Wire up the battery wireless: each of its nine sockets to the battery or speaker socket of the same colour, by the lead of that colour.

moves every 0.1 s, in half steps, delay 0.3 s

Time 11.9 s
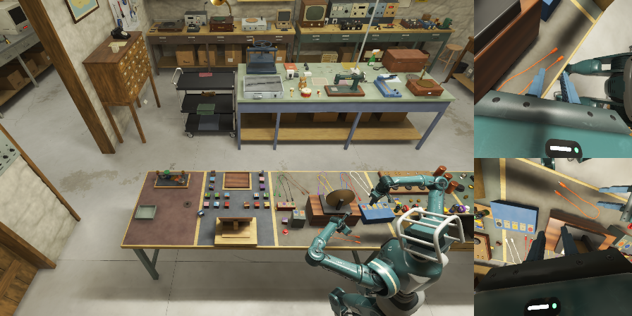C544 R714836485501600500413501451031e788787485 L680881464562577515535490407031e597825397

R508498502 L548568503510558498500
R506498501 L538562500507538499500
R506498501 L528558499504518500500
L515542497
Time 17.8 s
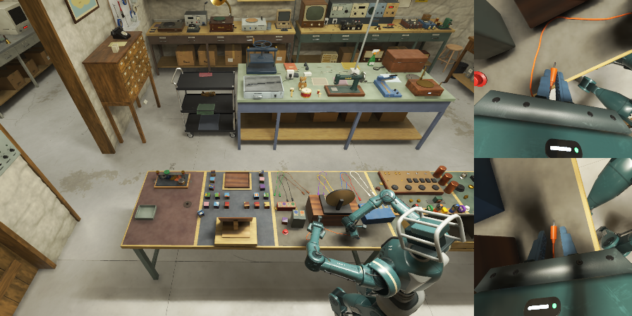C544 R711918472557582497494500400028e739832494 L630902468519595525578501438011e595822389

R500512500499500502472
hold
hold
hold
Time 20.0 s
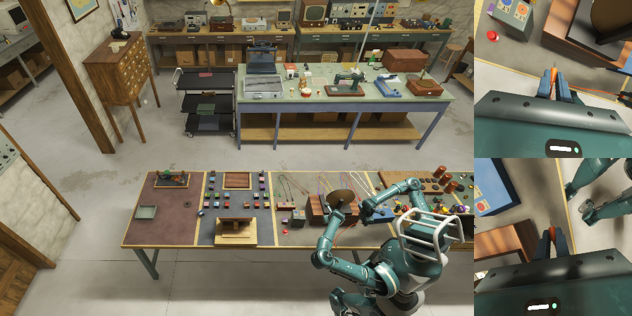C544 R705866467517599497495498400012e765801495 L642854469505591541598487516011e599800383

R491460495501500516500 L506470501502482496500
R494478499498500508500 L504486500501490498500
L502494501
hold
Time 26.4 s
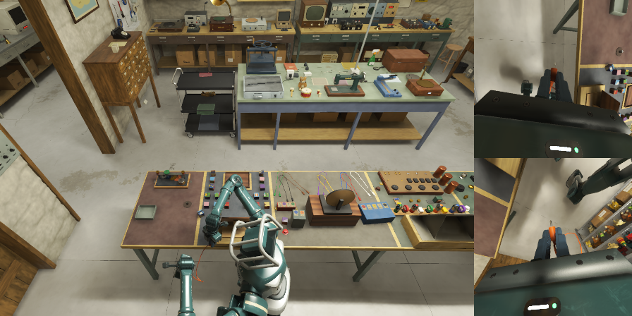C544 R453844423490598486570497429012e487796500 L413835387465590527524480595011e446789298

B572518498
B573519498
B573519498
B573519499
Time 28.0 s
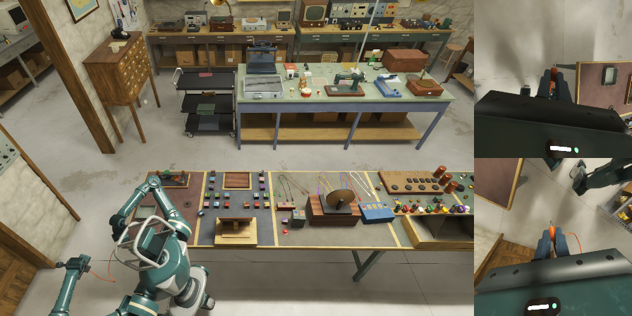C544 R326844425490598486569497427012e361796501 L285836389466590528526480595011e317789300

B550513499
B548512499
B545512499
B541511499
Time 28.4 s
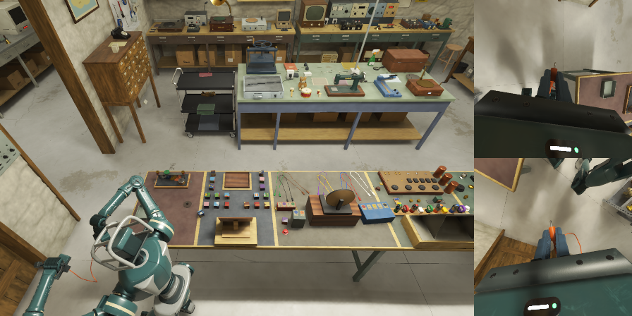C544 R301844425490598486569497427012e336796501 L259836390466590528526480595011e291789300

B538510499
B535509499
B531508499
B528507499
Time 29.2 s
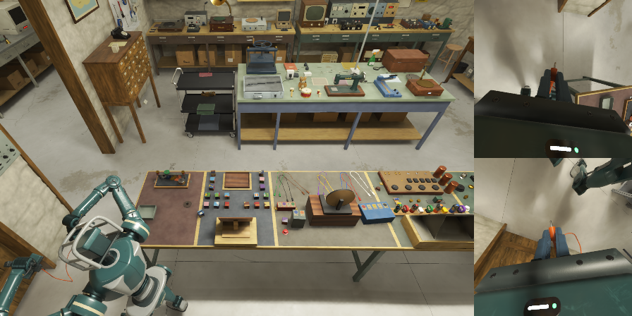C544 R266844426489598486568497427012e301796502 L224836391466590528527480594011e255789301

B510503500
B506501500
hold
hold
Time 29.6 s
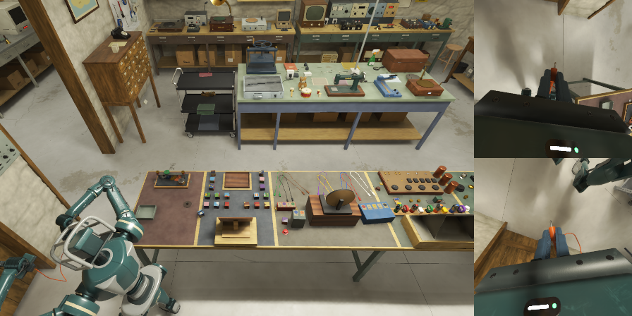C544 R258844426489598486568497427012e293796502 L216836391466590528527480594011e247789301

hold
hold
hold
hold
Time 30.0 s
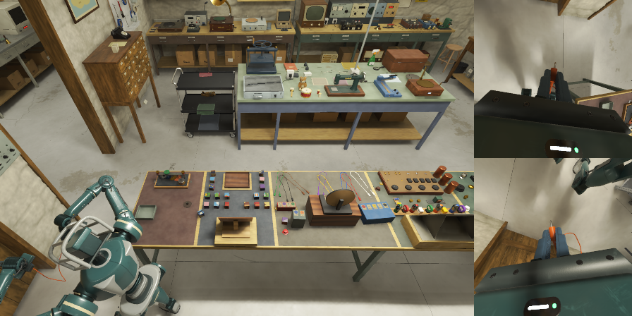C544 R256844426489598486568497427012e292796502 L215835391466590528527480594011e246789301

hold
hold
hold
hold
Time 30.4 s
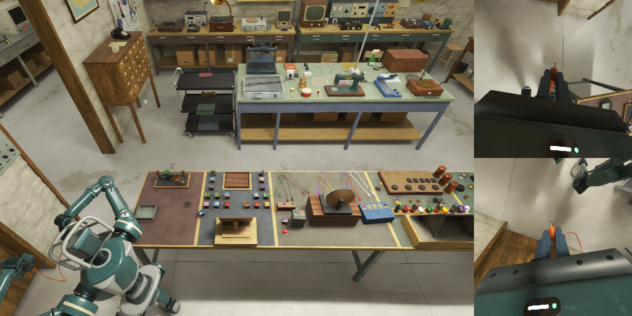C544 R256844426489598486568497427012e292796502 L215835391466590528527480594011e246789301

B501501497
B504503491
B508506485
B512509479
B515511473
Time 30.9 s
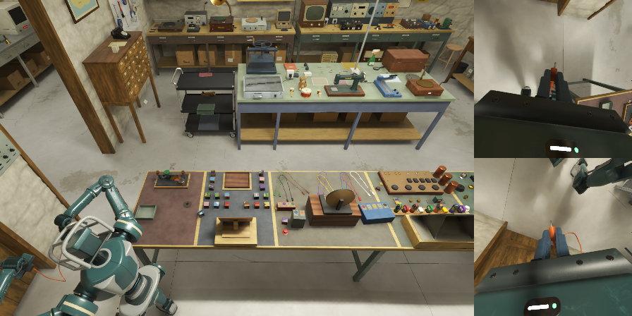C544 R256844426489598486568497427012e292796502 L215835391466590528527480594011e245789302

B518513467
B521515461
B524517455
B526518451
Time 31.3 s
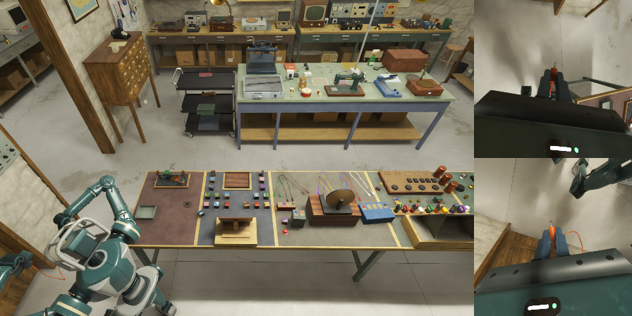C544 R253844429488598487563497423012e294796502 L209835396468590530533480592011e235789305

B529520446
B532522441
B535524437
B537525433
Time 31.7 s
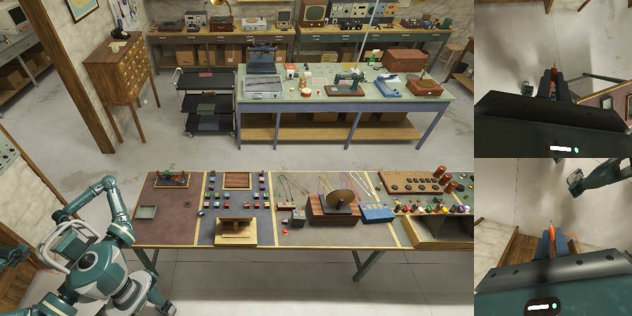C544 R248844435487598489552497415012e297796502 L200835408472590534545480587011e213789315

B539526429
B541527426
B542528423
B543528421
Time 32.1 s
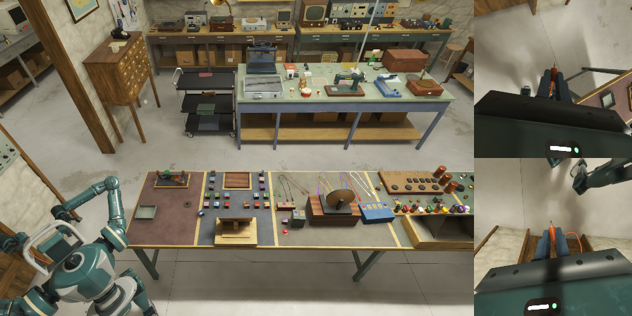C544 R240844444485598491535497406012e302796501 L189835428479590539561480577011e183789333

B545529418
B546530418
B546530417
B546530416
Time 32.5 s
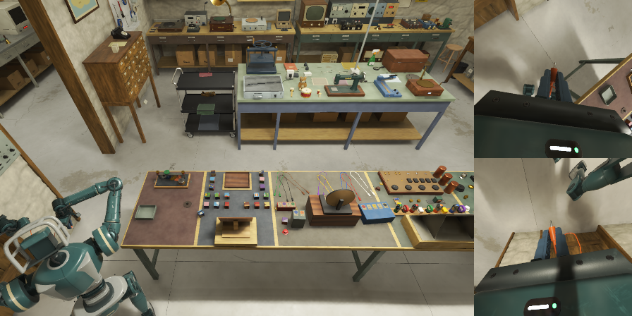C544 R235844458483598495512497401012e308796499 L181835454489590543577480561011e153789363

B546530415
B546530417
B546530417
B545530418
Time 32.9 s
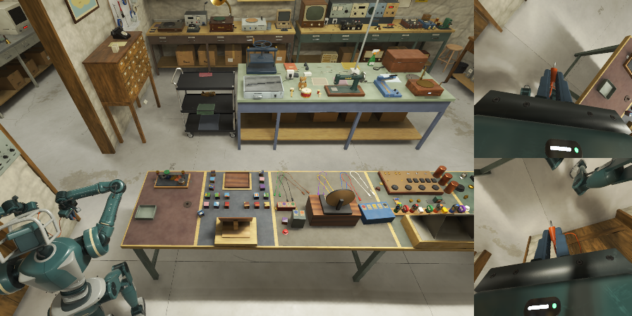C544 R232844474483598500487497401012e314796494 L179835484500590544590480539011e130789403

B544529419
B542528423
B541527426
B540527427
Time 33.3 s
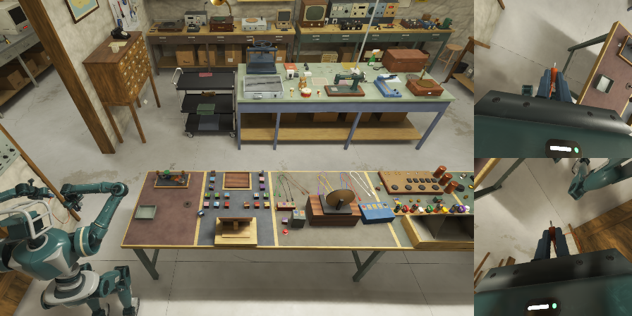C544 R234844489483598504462497408012e318796489 L185835513511590543597480515011e117789447

B538525432
B535524435
B533522439
B531521443
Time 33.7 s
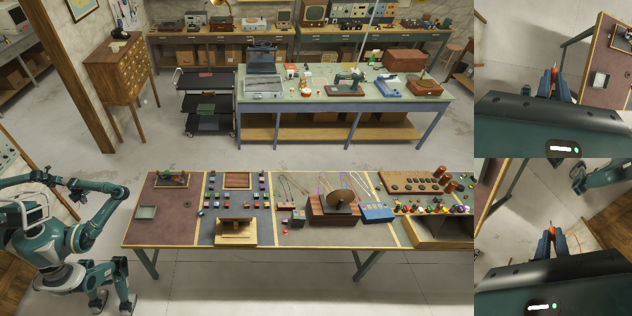C544 R239844503484598508442497419012e321796483 L196836537521590539598480492011e115789489

B528520449
B525518454
B522515459
B519513464
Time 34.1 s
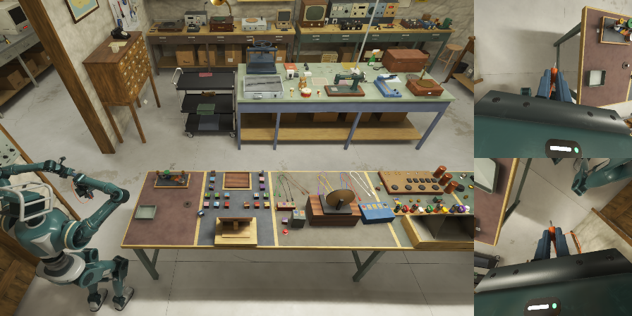C544 R246844513486598511427497431012e322796478 L210835555528590534595480474011e121789523

B515512470
B512510477
B509507483
B506504488
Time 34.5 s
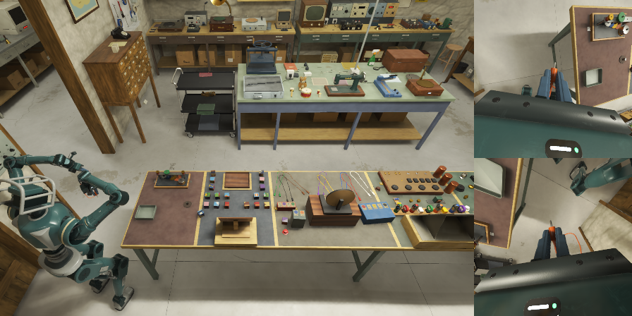C544 R251844519488598512419497441012e322796474 L221836565532590530590480462011e129789545

B503502494
B503502498
B505503500
B509505499
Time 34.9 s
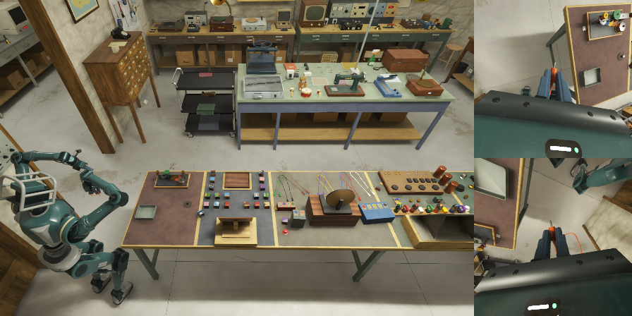C544 R254844522488598513416497446012e322796473 L226836569534590528588480457011e133789554

B515508498
B520511497
B524514496
B528516495
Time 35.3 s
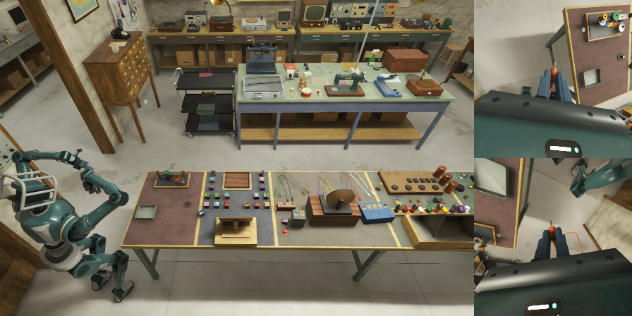C544 R254844524488598513416497447012e322796475 L227835571534590528588480456011e133789557

B532518494
B536520494
B540522494
B543524493
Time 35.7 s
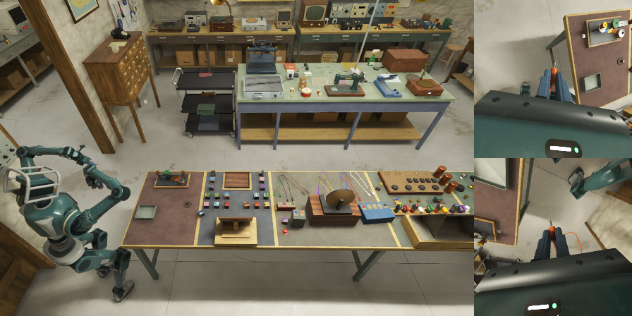C544 R254844535489598513415497448012e321796485 L227835583534590528587480455011e134789570

B546526492
B550527492
B553529492
B556531491
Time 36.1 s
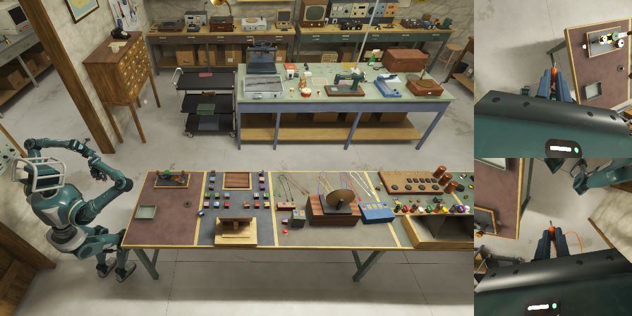C544 R254844554489598513414497449012e321796503 L229835602535590527586480454011e135789591

B557532490
B559532490
B561533490
B562534490
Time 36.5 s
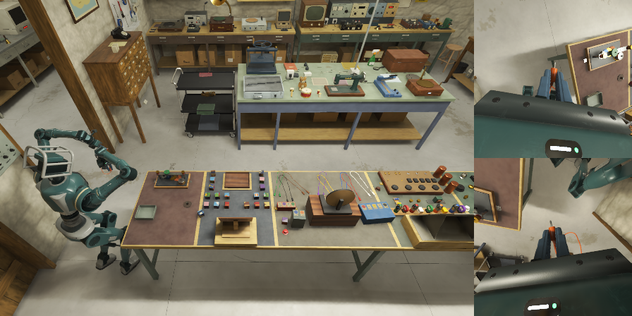C544 R256844579489598514413497452012e321796526 L232835628536590526585481451011e137789619

B564535490
B564535490
B564536489
B564536489
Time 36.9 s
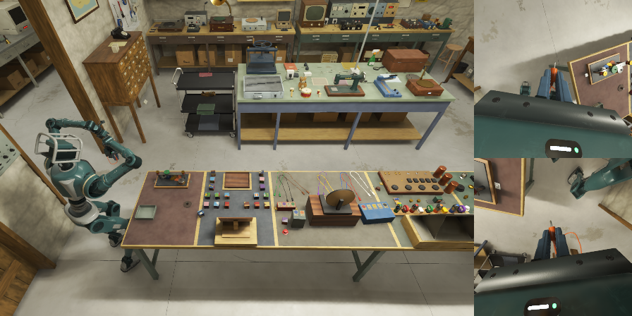C544 R258844608490598514411497454012e322796553 L236835657536590525584481449011e141789651

B564535490
B563534490
B562534490
B560533490
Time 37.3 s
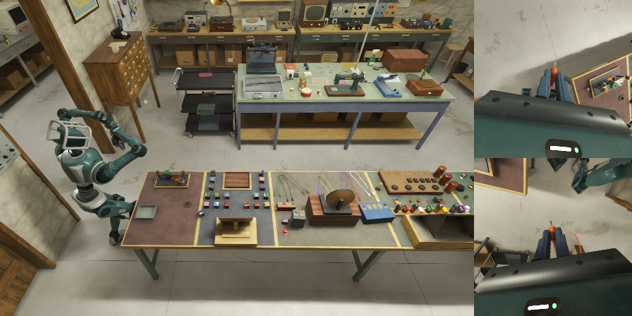C544 R262844638490598514410497457012e324796581 L241835688537590524582480446011e146789686

B558532491
B556531491
B554530491
B552529491
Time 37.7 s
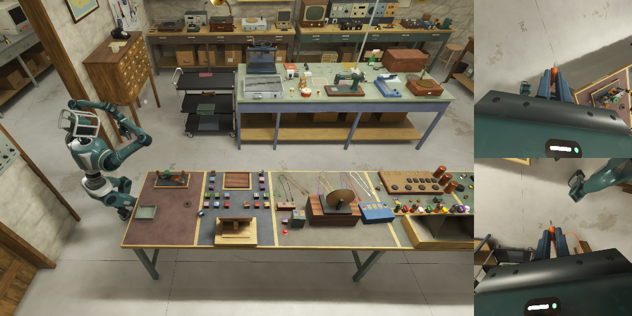C544 R266844668491598515408497460012e326796609 L247836719538590523580480444011e152789719

B549527492
B545525493
B542523493
B538521494
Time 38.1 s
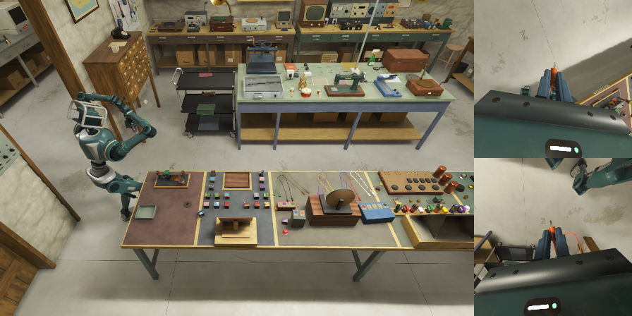C544 R271844693491598515407497463012e329796633 L253835745538590522579480441011e158789747

B534519494
B530517495
B526514496
B521512497
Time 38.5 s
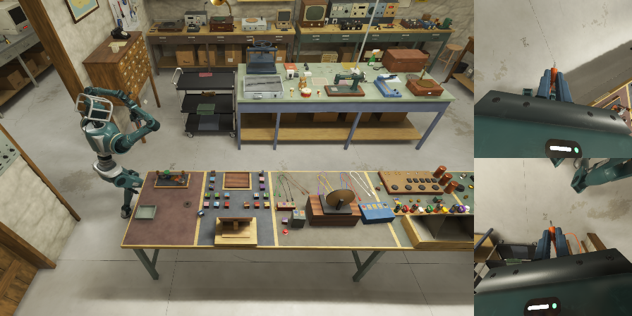C544 R275844713491598515407497464012e332796652 L258836765539590521577480440011e163789770

B517510497
B513507498
B508504499
hold
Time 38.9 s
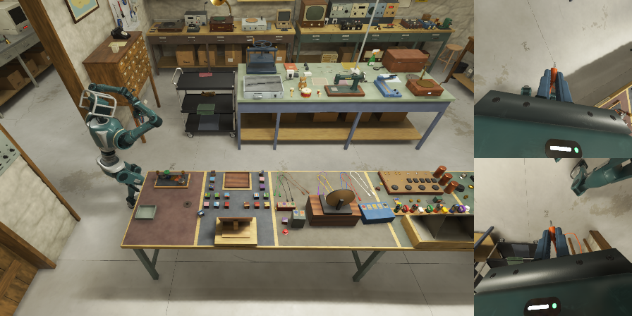C544 R278844726491598515406497466012e334796663 L262836778539590520577480439011e167789784

hold
hold
hold
hold
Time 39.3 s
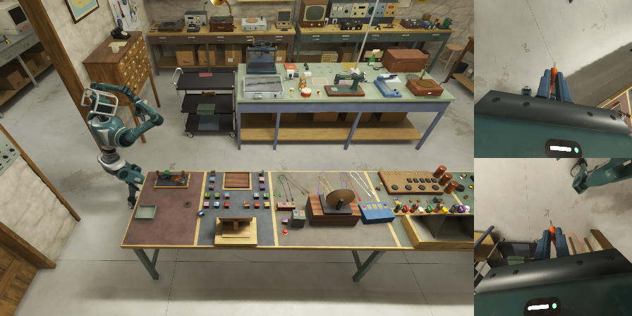C544 R279844730491598515406497466012e335796667 L263836782539590520576480438011e168789788

hold
hold
B501500499
B504500498
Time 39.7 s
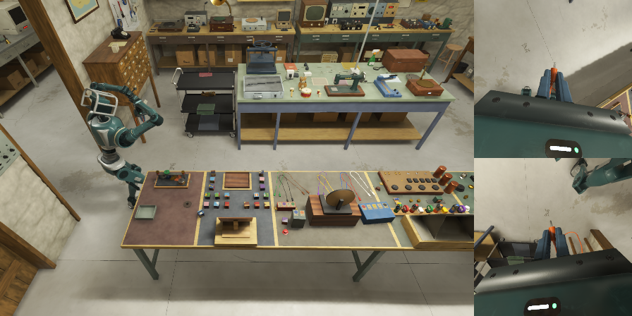C544 R279844730491598515406497466012e335796667 L263835782539590520576480438011e168789788

B508499496
B511499495
B514499493
B518498491
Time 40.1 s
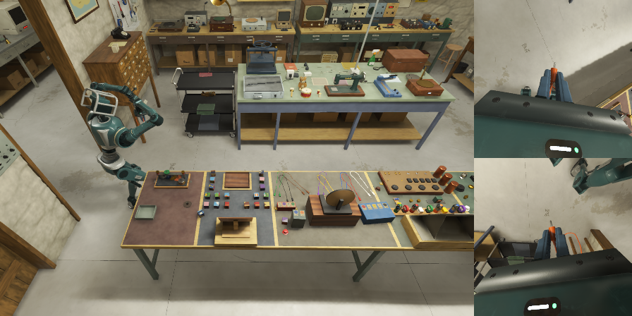C544 R279843730492598515406497466012e335796667 L263835782539590520576480438011e169789789

B522498489
B525497488
B528497486
B531497484
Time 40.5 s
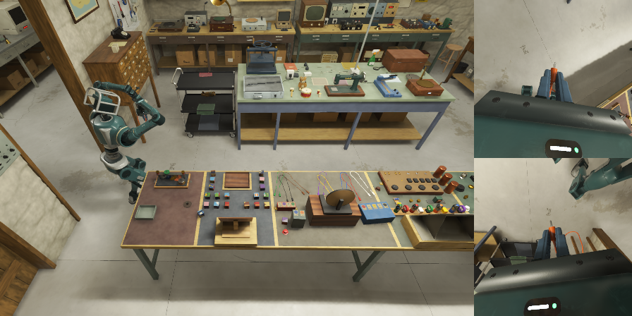C544 R284843733492598515405497468012e339796669 L270835785540590519575480437011e176789794

B534497483
B537496482
B540496480
B543495478
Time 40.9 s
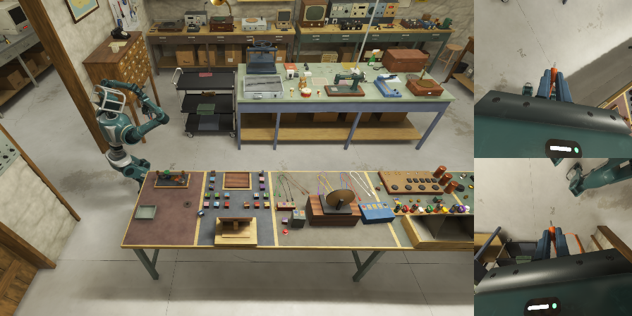C544 R296844738493598516404497472012e347796672 L283835791541590518572480433011e189789804

B546495477
B548495476
B551494475
B553494473
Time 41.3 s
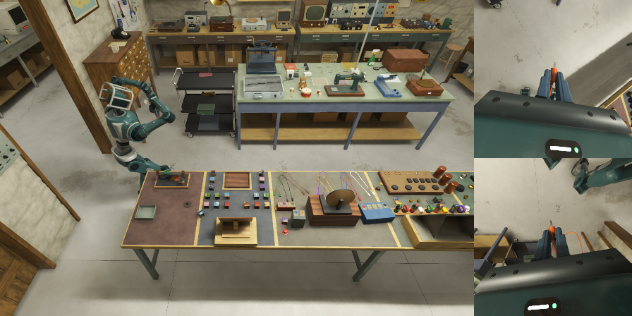C544 R312844746494598516402497478012e359796676 L302835799542590515568480429011e210789818

B556494472
B558494471
B561493470
B561492469
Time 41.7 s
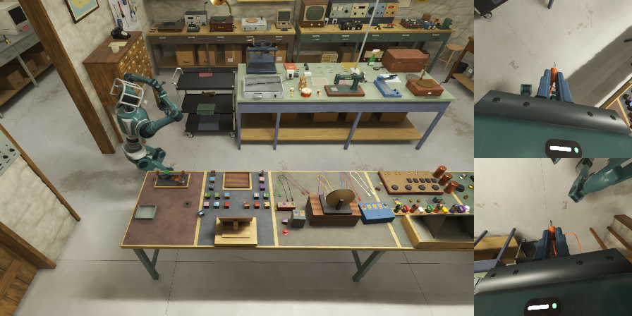C544 R333844753495598517401497486012e375796681 L328835808543590512562480424011e237789833

B564492467
B566492466
B568492466
B569492466
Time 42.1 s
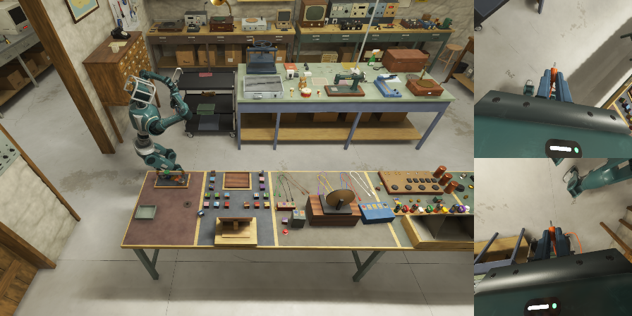C544 R359844761496598517400497495012e394796684 L359835815543590508555480419011e270789849

B571492465
B572491464
B572491464
B572491463
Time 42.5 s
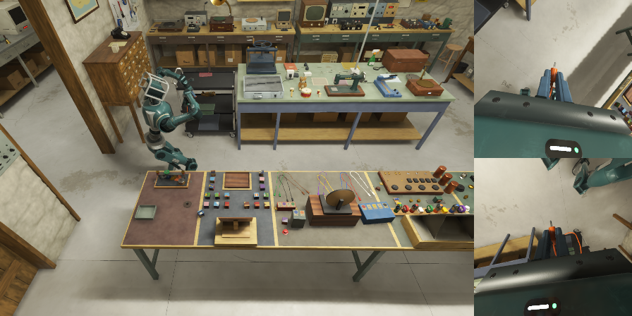C544 R388844766498598517400497506012e415796686 L394835820544590503546480413011e310789863

B574491463
B574491463
B574491463
B575491462
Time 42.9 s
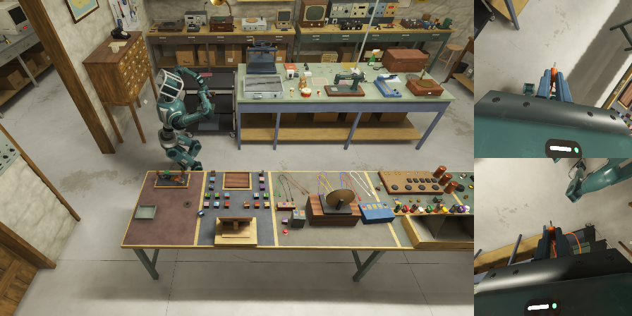C544 R421844767500598517401497517012e439796685 L433835821544590498536480409011e354789873

B575491462
B574491463
B575491463
B574491463
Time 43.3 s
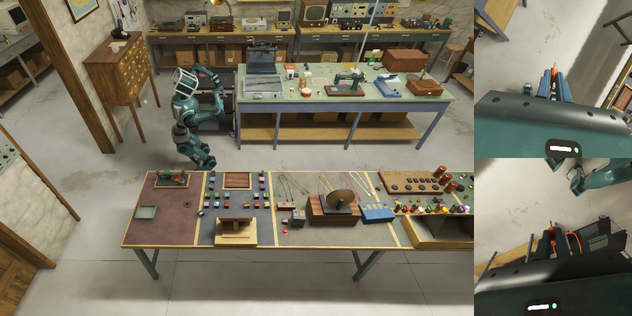C544 R454844766502598517404497528012e463796682 L472835817544590493525480405011e400789878

B574491462
B573491463
B571492464
B571492465
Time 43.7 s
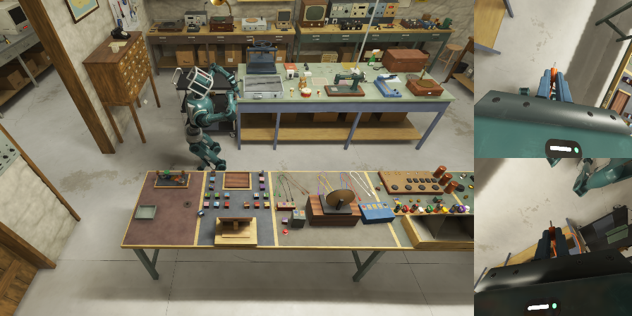C544 R487844760504598517408497539012e486796676 L511835809543590488514480403011e446789878

B570492465
B569491465
B566492467
B565492468
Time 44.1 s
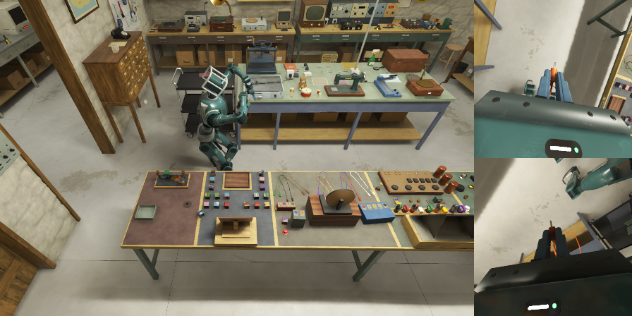C544 R518844751506598516413497549012e508796668 L547835797541590483503480402011e490789873

B564493468
B562493468
B559493470
B557493472
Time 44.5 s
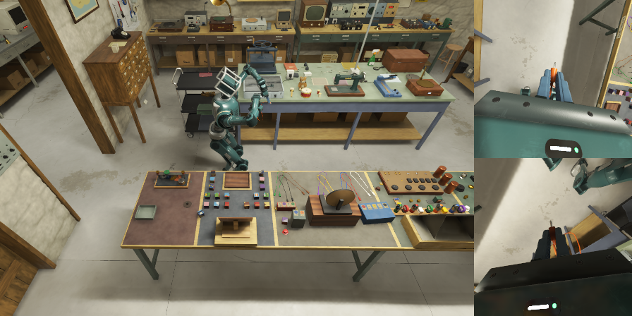C544 R546844739508598516418497558012e527796658 L580835782539590479493480402011e531789863

B556494472
B554494473
B550495475
B548495476
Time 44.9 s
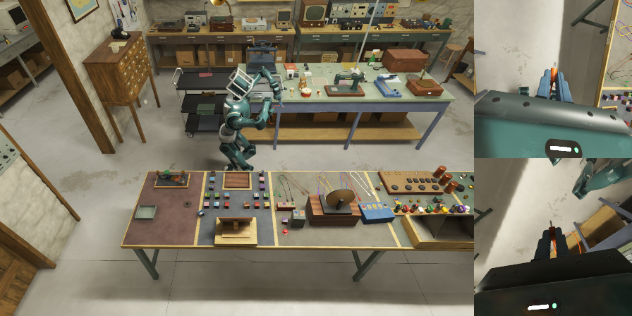C544 R570844727509598515424497565012e543796647 L607835766537590476484480403011e566789852

B545495477
B542495479
B539496480
B536496482
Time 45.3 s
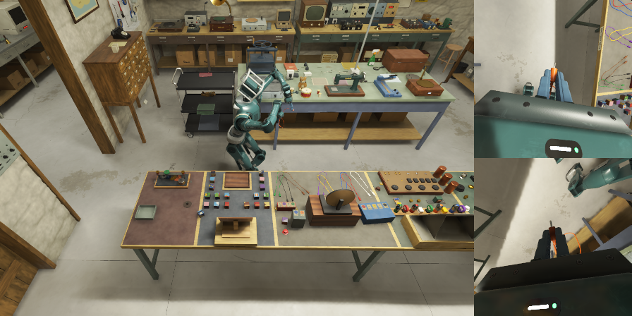C544 R589844714510598514430497571012e556796637 L630835751535590473476480405011e595789839

B534497483
B530497485
B527497487
B524498488
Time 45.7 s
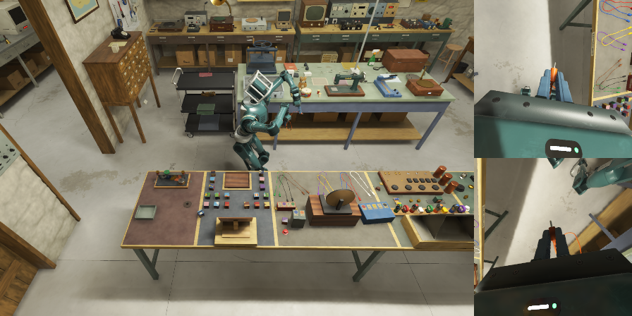C544 R603844703511598513434497575012e565796628 L646835737533590471471480406011e617789827

B521498489
B517498491
B513499494
B510500495
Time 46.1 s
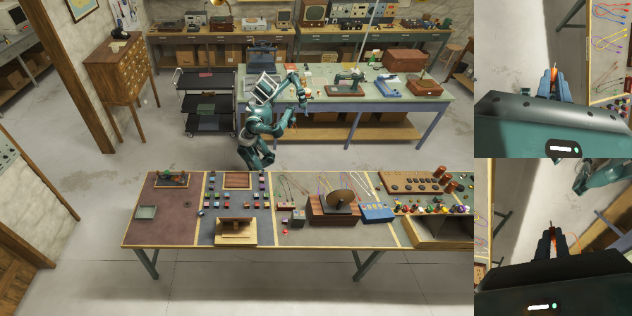C544 R613844695512598513437497578012e572796622 L657835727532590469467481408011e632789819

B507500497
B504499498
B503500497
B507503490
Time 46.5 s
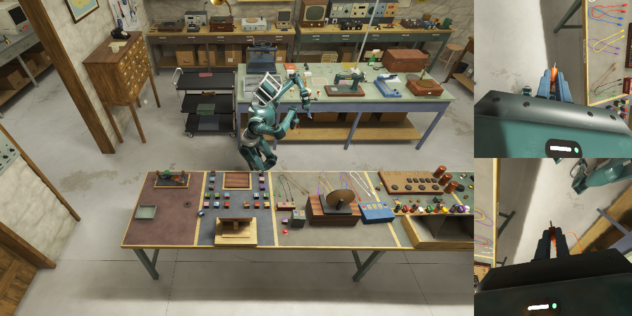C544 R618844691512598513439497579012e575796619 L662835722531590469465480409011e640789814

B514506480
B522508470
B530509462
B536511453
